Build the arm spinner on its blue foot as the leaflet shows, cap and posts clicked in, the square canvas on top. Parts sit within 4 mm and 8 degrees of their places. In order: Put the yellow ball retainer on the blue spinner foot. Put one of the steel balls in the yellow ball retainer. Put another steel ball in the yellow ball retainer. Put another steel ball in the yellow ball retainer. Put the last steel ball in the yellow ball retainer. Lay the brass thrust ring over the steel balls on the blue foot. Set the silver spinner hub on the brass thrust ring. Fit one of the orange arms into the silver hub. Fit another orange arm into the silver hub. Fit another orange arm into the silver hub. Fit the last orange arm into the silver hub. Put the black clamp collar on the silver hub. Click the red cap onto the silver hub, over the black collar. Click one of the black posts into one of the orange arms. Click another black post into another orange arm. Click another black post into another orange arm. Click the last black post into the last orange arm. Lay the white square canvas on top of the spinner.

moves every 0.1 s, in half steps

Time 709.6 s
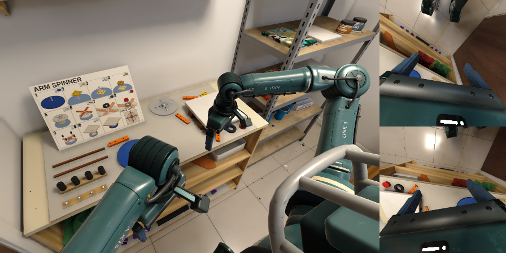C545 R529630371500600500441500420110e604568368 L488617300500600500440501420110e459575232

hold
hold
R505498505500502500500
R510496513500506502500
R517494519502508502500
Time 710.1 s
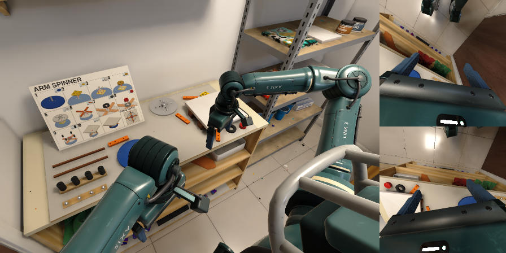C545 R530629373499600501438500421110e605568369 L488617300500600500440501420110e459575232

R527492526502512502500e530504495
R534490531503514504500e537506494
R540490536503518504500e546512494
R547492539501520504500e550518496
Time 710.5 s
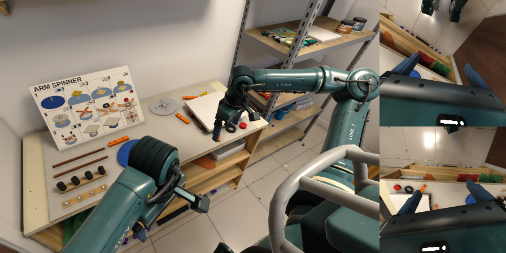C545 R538627379497600503430500429110e613570368 L488617300500600500440501420110e459575232

R551496540501522506500e554524495
R555498539499524506500e558530494
R559504539499524504500e556536495
R558508535497524505500e556544497
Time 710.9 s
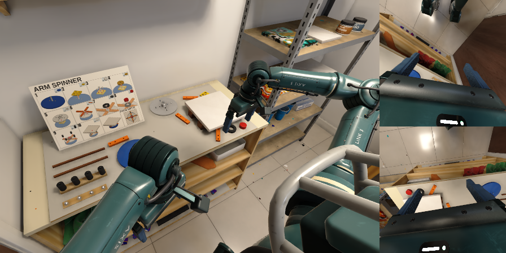C545 R550627388493600502419495442110e625576367 L488617300501600500440501420110e459575232

R558516531495524505500e555550499
R553524526491522508500
R546532519489518506500
R535536513489516506500e534564507
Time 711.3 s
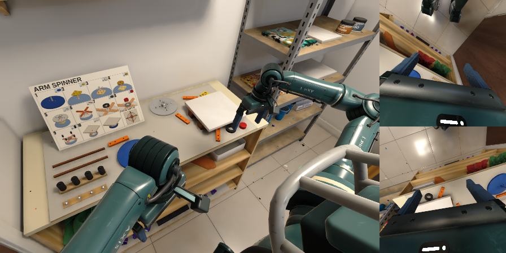C545 R561633392487599497412487455110e636589367 L488617300500600500440501420110e459575232

R524540508488514504500e524570512
R514544502488510504500e517576515
R504546497488506502500e505574519
R490542491490502502500e492570524
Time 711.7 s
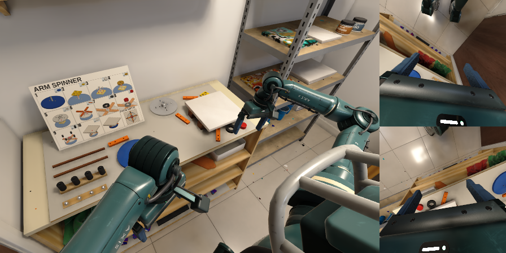C545 R563642393484598489409481462110e639604370 L488617300500600500440501420110e459575232

R478540487492498499500e482566527
R469536485494494499500e471558531
R465530484495492497500
R461524482497490496500e457546532
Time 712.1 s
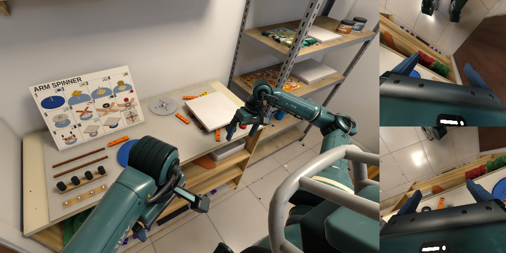C545 R556649390485598485411480459110e634616376 L488617300500600500440500420110e459575232

R456518481499488496500e452534528 Le500496500
R456512481503488495500e452522528
R455504483507488495500e448514527
R459502483509488492500e445506525
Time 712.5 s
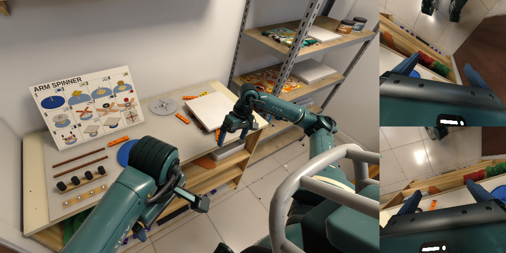C545 R547651386490599486414485452110e624622382 L488617300500600500440500420110e459575231

R463498486509488492500e453498522
R467496487511490492500e452496518
R470492491511492494500e456494515
R474492492511492494500e463490512
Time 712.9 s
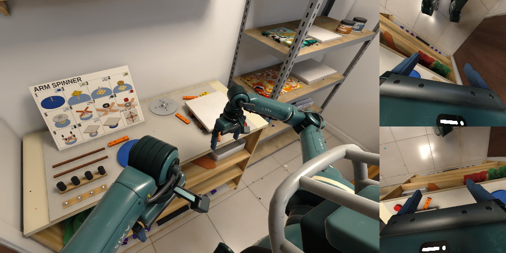C545 R540650384497600493417493445110e613621386 L488617300500600500440500420110e459575232

R479492493510492496500e469488509
R483492495510494496500e475488508
R487494496508496497500e483492507
R491494497506498497500e487494504
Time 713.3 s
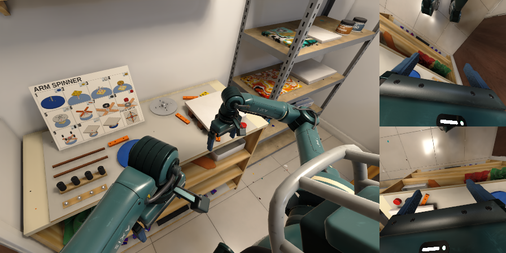C545 R537648383500600499419499441110e608619387 L488617300500600500440500420110e459575231

Re492496501
hold
hold
R500500500
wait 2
B503497501
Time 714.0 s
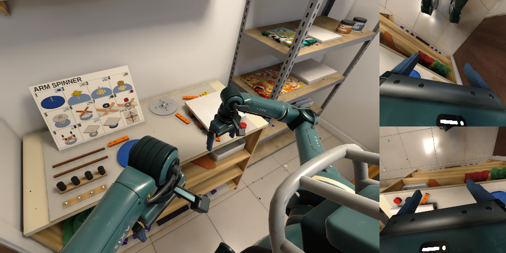C545 R537648382500600500419500441110e607618388 L488617300500600500440500420110e459575231

B510492504
B517485506
B524479509
B529474511
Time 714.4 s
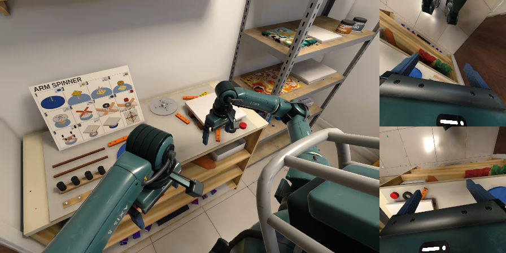C545 R532648392500600500420500440110e603618396 L485617308500600500441501419110e457575238

B534471513
B538467514
B541465515
B543464515
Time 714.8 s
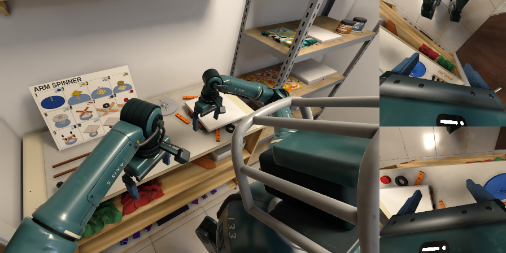C545 R522648411500600500423500436110e593618417 L479617326500600500445500417110e454575253

B543464515
B541465515
B538467514
B535470513
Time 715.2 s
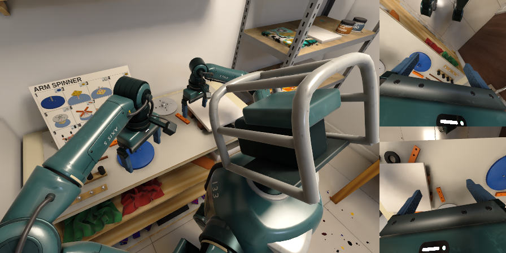C545 R510648431500600500426500433110e581618440 L471617344500600500448500414110e449575270

B531473512
B525478510
B519484507
B512490504
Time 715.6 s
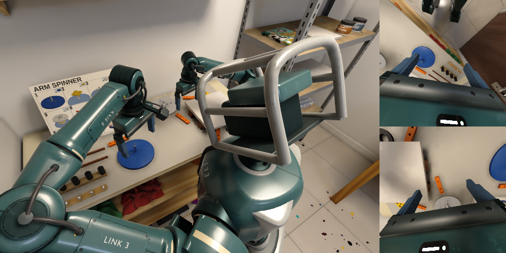C545 R503648442500600500427500431110e572618455 L466617354500600500451500413110e445575281

hold
hold
hold
hold
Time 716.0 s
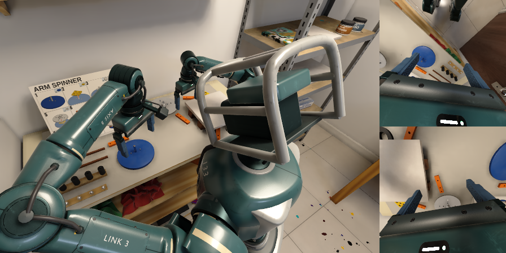C545 R503648442500600500427500431110e571618457 L465617354500600500451500413110e445575282

hold
R504504510500512500470 L493508493
R509506519500524500500 L485518480
R514512534500542500500 L472530468500498500500
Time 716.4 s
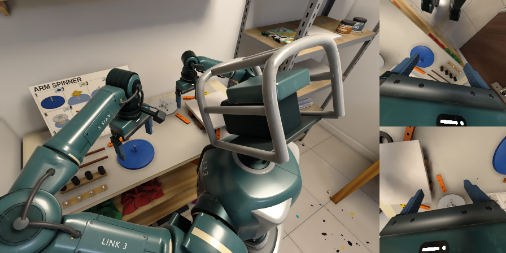C545 R504649445500600500420500440094e573619456 L463619352500600500451500413110e444576280

R518516546500554500500 L463540460
R523518553500564500500 L453550451500498500500
R525520555500568500500 L448556444500498500500e487540433
R523520555500570500500 L443558438e491542433
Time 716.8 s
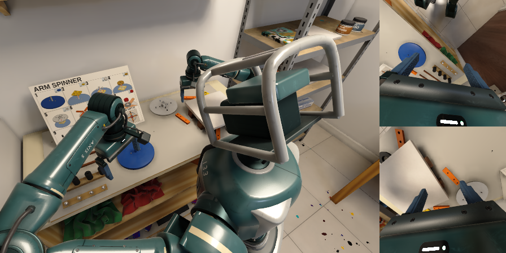C545 R508652454500600499403500476080e580619456 L454628343500600501452501412110e440584269

R524520557502570500500 L445558438498498500500e494542430
R524520557502568500500 L445560440
R524520557500568500500 L448558442500498500500
R524518557500568500500 L451550447500496500500
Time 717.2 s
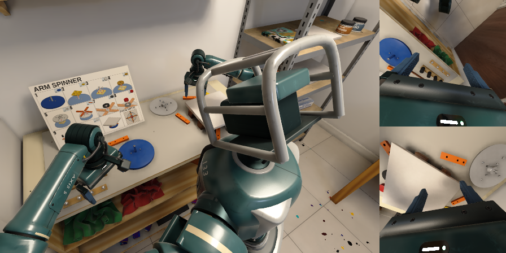C545 R514657468500600499405500532080e585620454 L441642329500600500454501411110e440593255

R523518555500570500500 L460542456
R524520557502570500500 L470530468
R524520557502568500500 L483520481
R524520557500568500500 L490510491
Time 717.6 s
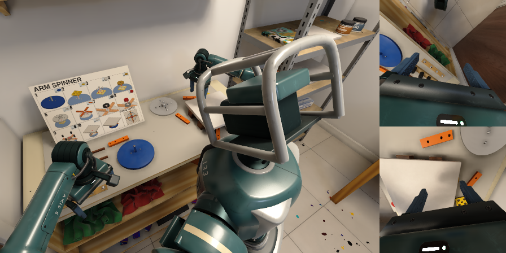C545 R518661479500600500433500574080e587620454 L436648323500600500455500411110e441599248

R524518557500570500500
R526518557502570500500
R523520555502568500500
R523520555500568500500
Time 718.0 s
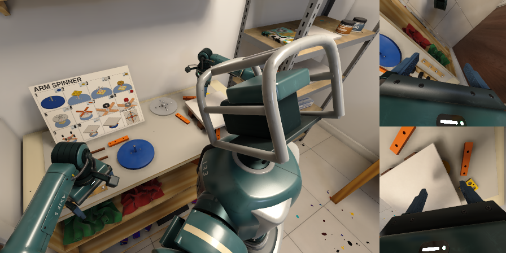C545 R524665491500600499477501597080e588620453 L436648323500600500455500411110e441599248

R524520557500568500500
R524520557502570500500
R524520557502570500500
R524520557502568500500
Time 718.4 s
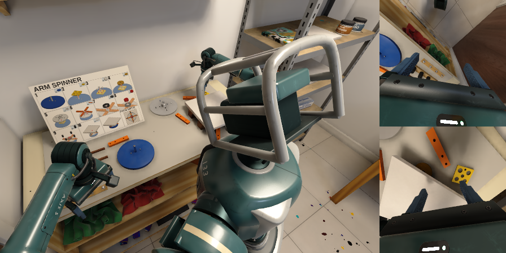C545 R529669503500600499527501596080e586622454 L436648323500600500455500411110e441599248

R524524557502568500500e481500507
R520536549500562500500
R519544541500550500500
R512544526502530498500
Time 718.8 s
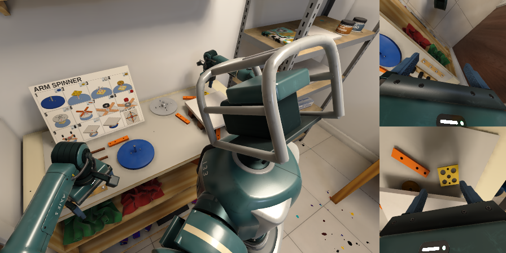C545 R533677512500600499563501577080e581623455 L436648323500600500455500411110e441599248

R506532511502514500500
R500516502
hold
hold
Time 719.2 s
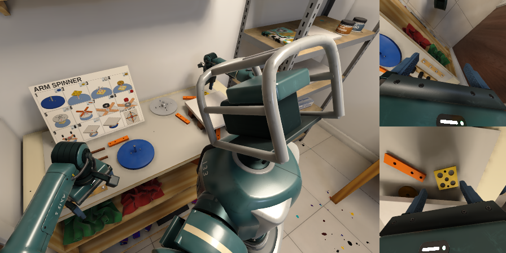C545 R533680513500600500566500575080e581624455 L436648323500600500455500411110e441599248

R502512512
R504524522
R501534520 L500500500
R502536512
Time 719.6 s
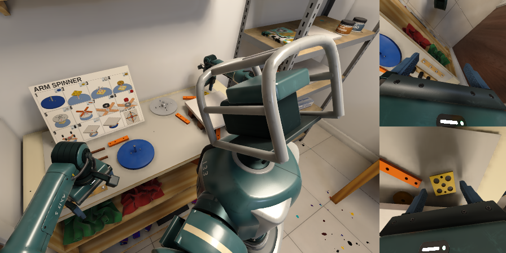C545 R534685517500600500566501575080e578625456 L436648323500600500455500411110e441599248

R501532506
R502526502
R500514500
hold
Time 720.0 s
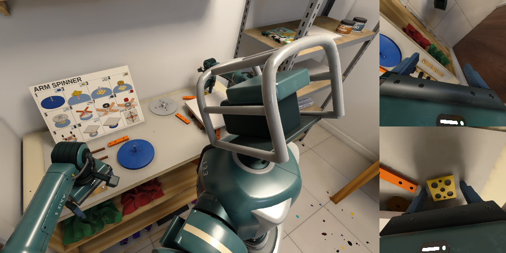C545 R534690517500600500566500575080e577627456 L436648323500600500455500411110e441599248

hold
R500500500500500500469
hold
hold
hold
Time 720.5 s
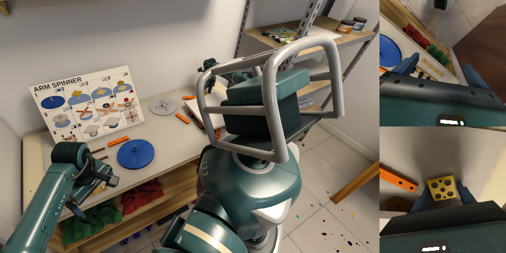C545 R534690517500600500566500575060e577627456 L436648323500600500455500411110e441599248

hold
hold
hold
hold
R500484500
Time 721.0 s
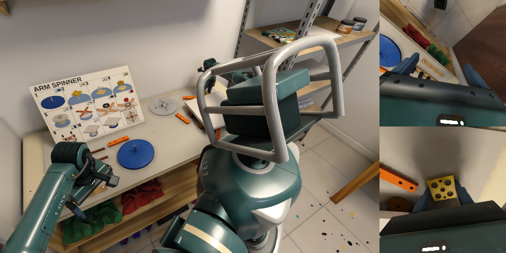C545 R534690517500600500566500575058e577627456 L436648323500600500455500411110e441599248

R498464500
R498436498500498500500
R495420493
R479422469500490500500
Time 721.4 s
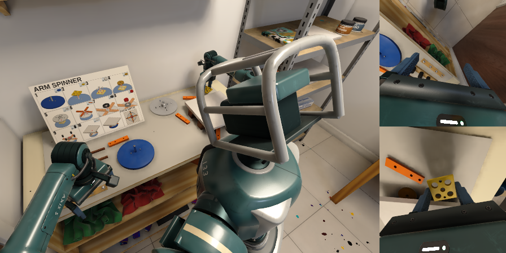C545 R533676516499600500565500576058e578624456 L436648323500600500455500411110e441599248

R460438440500482500500
R444464418500476498500
R438484409498474498500
R434498406498472500500
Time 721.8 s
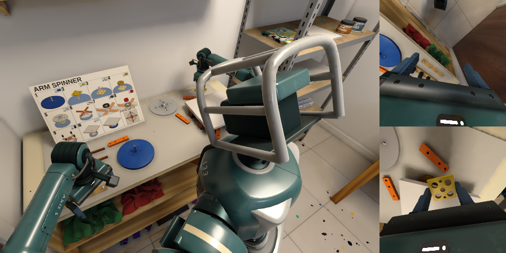C545 R521669499501600501550499586058e581622455 L436648323500600500455500411110e441599248

R433500404498472500500
R433498404498470500500
R433498404498470500500
R435498403498472500500e472502505
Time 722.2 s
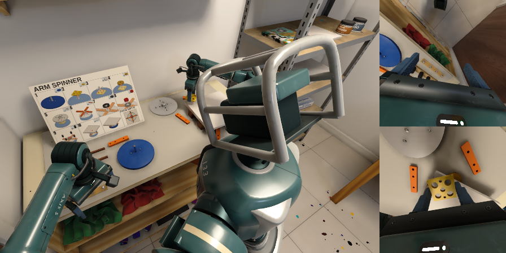C545 R507669479500600500531499595058e579623456 L436648323500600500455500411110e441599248

R436498405498472500500e463496506
R434496406498472500500e456500505
R434496406498472500500
R436496405500472500500
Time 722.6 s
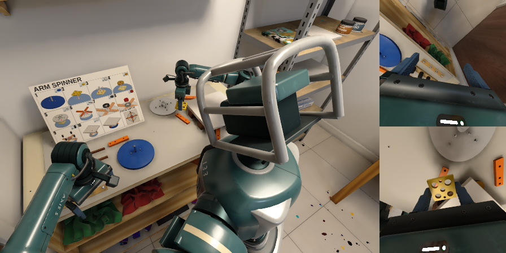C545 R495668462500600500514500599058e569623457 L436648323500600500455500411110e441599248

R436498405500472500500
R434496406500472500500
R434496408498472500500
R436496407498472500500
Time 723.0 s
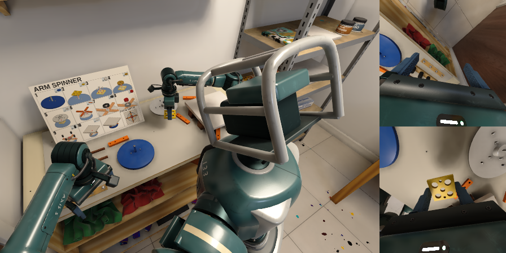C545 R480667440500600500491500600058e554625456 L436648323500600500455500411110e441599248

R436498405500472500500
R436498405500470502500
R436496405500470500500
R434496408500472500500
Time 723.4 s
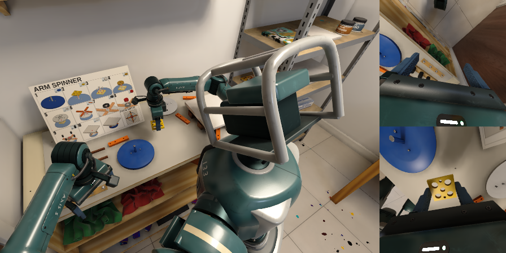C545 R466667420501600500470500595058e536626451 L436648323500600500455500411110e441599248

R434496408500472500500
R434496408498472502500
R436498407498472502500
R442504416500476502500
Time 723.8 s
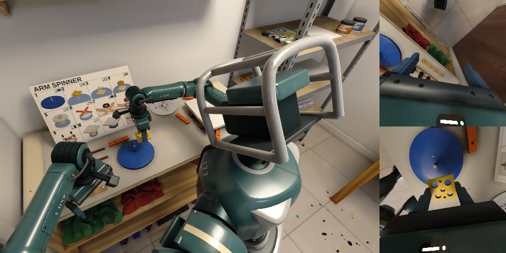C545 R452666401500600500452500587058e518625441 L436648323500600500455500411110e441599248

R452510429500480502500
R470520456500486500500
R487526482
R498518498
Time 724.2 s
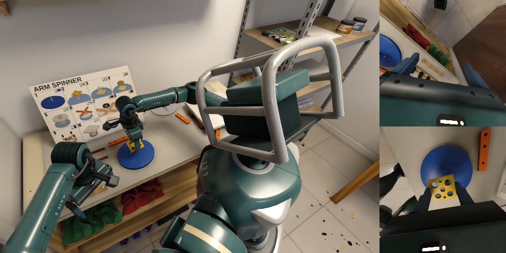C545 R447671393501600500445500583058e509626433 L436648323500600500455500411110e441599248

R500506500
hold
hold
R493502507
R488506514498500500500
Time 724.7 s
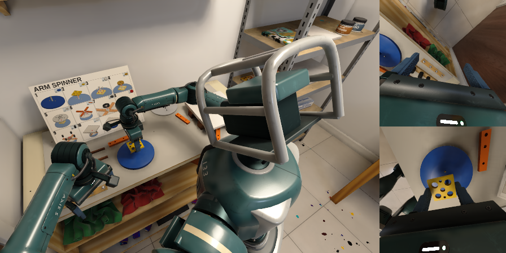C545 R446671394500600500445500583058e509627433 L436648323500600500455500411110e441599248

R488512514
R491516510
R496516503
R498516500
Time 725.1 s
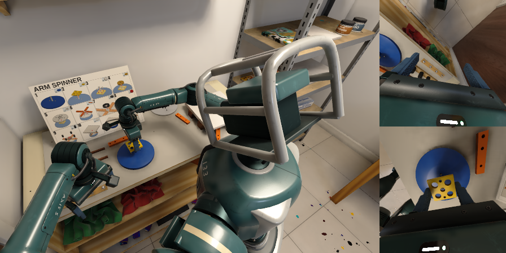C545 R445674396500600499445501583058e509628433 L436648323500600500455500411110e441599248

R500518500
R500524500
R502530500
R500534500
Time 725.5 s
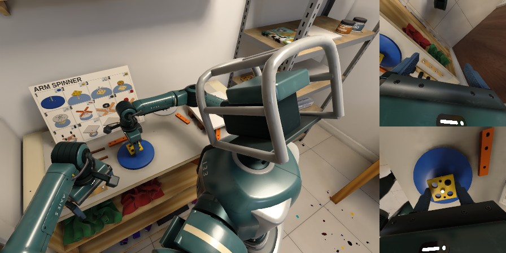C545 R445679396500600499445501583058e510630433 L436648323500600500455500411110e441599248

R500530500
R500524500
R500520500
R500514500
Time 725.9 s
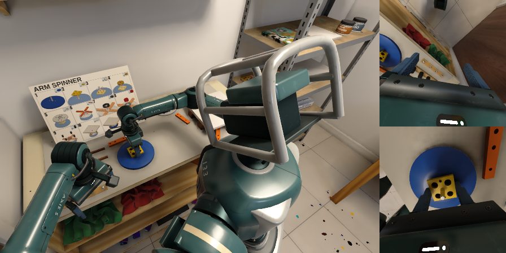C545 R445684396500600499445501583058e510633432 L436648323500600500455500411110e441599248

R500508500
hold
L500500500
hold
R500502500498500500512
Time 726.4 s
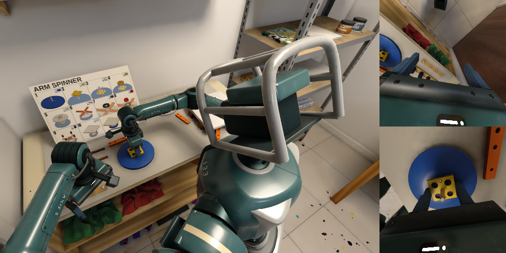C545 R445685396500600500445500583058e510633432 L436648323500600500455500411110e441599248

hold
hold
R500502500
R500500500
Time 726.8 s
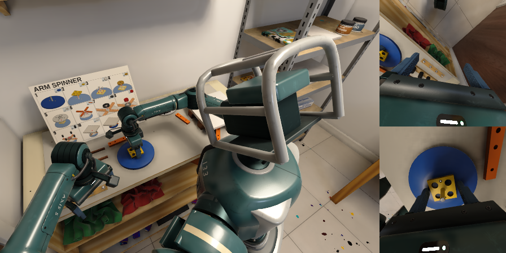C545 R445685396500600499445501583070e510634433 L436648323500600500455500411110e441599248

R502486502
R507470505
R524456520
R545452537
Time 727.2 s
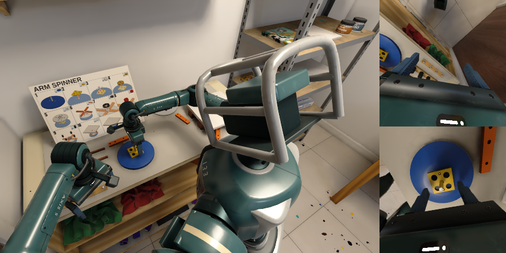C545 R447680397500600499445501583070e512631435 L436648323500600500455500411110e441599248

R563452552
R575454559
R579456562
R581456564 L500502502500500500460
